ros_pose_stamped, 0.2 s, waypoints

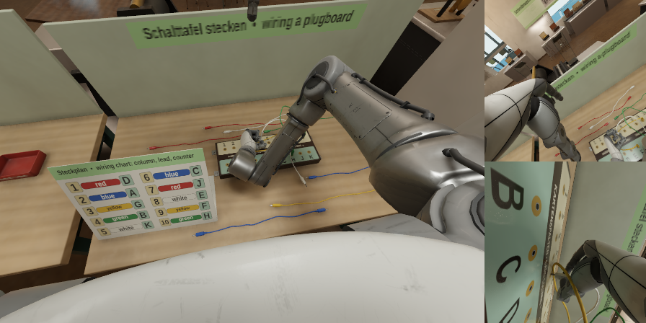R 585 -184 866, 35 -82 -46, 93 36 7, 0, tips 18 40 122, 19 62 123, 7 48 68, -11 47 60. L 553 -105 1360, 0 0 -100, -100 0 0, 73, tips 9 10 133, 16 -112 134, 6 -47 80, -11 -44 71. Base. Head -10 59. Camera 122 -13 1497, 50 -9 -86, -18 -98 0
right_pose: {position: {x: 0.5851, y: -0.1844, z: 0.8661}, orientation: {x: 0.499, y: 0.693, z: -0.270, w: 0.445}}
right_gripper: {position: 0.0000}
right_thumb: {thumb_x: 0.0180, thumb_y: 0.0399, thumb_z: 0.1217}
right_index: {index_x: 0.0188, index_y: 0.0623, index_z: 0.1231}
right_middle: {middle_x: 0.0070, middle_y: 0.0482, middle_z: 0.0680}
right_ring: {ring_x: -0.0107, ring_y: 0.0471, ring_z: 0.0602}
left_pose: {position: {x: 0.5526, y: -0.1052, z: 1.3604}, orientation: {x: 0.707, y: -0.707, z: -0.001, w: 0.000}}
left_gripper: {position: 0.0735}
left_thumb: {thumb_x: 0.0087, thumb_y: 0.0101, thumb_z: 0.1330}
left_index: {index_x: 0.0164, index_y: -0.1122, index_z: 0.1340}
left_middle: {middle_x: 0.0065, middle_y: -0.0469, middle_z: 0.0803}
left_ring: {ring_x: -0.0105, ring_y: -0.0436, ring_z: 0.0713}
base: {forward: 0.0000, left: 0.0000, turn_left: 0.000}
head: {pan: -0.181, tilt: 1.030}

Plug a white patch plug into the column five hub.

right_pose: {position: {x: 0.5849, y: -0.1857, z: 0.8632}, orientation: {x: 0.499, y: 0.692, z: -0.270, w: 0.445}}
right_thumb: {thumb_x: 0.0203, thumb_y: 0.0624, thumb_z: 0.1121}
right_index: {index_x: 0.0232, index_y: 0.0425, index_z: 0.1116}
right_middle: {middle_x: 0.0069, middle_y: 0.0474, middle_z: 0.0685}
right_ring: {ring_x: -0.0107, ring_y: 0.0465, ring_z: 0.0604}
left_pose: {position: {x: 0.5528, y: -0.1052, z: 1.3604}, orientation: {x: 0.707, y: -0.707, z: -0.001, w: 0.000}}
left_gripper: {position: 0.0738}
left_thumb: {thumb_x: 0.0088, thumb_y: 0.0099, thumb_z: 0.1331}
left_index: {index_x: 0.0163, index_y: -0.1125, index_z: 0.1348}
left_middle: {middle_x: 0.0066, middle_y: -0.0475, middle_z: 0.0806}
left_ring: {ring_x: -0.0104, ring_y: -0.0431, ring_z: 0.0718}
base: {forward: 0.0000, left: 0.0001, turn_left: 0.000}
